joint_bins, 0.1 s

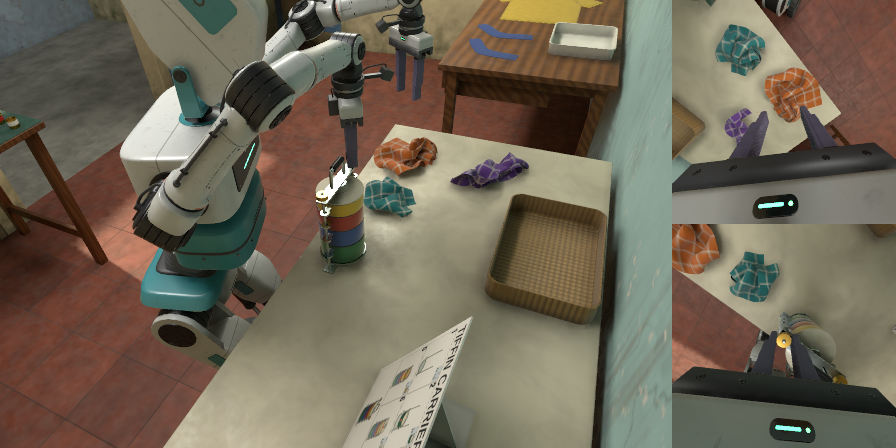R joints 138 -3 -111 83 -38 80 62, 369 72 238, 0 0 -100, 16 -99 0, 26. L joints 125 50 -110 70 108 -104 -125, 509 393 248, 0 0 -100, -59 81 0, 60. Torso joints 285. Base. Camera 455 -849 855, -11 74 -66, 99 9 -6

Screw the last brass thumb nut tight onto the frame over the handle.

128 128 128 128 128 128 128 81 128 128 128 128 128 128 128 119 128 128 128 128
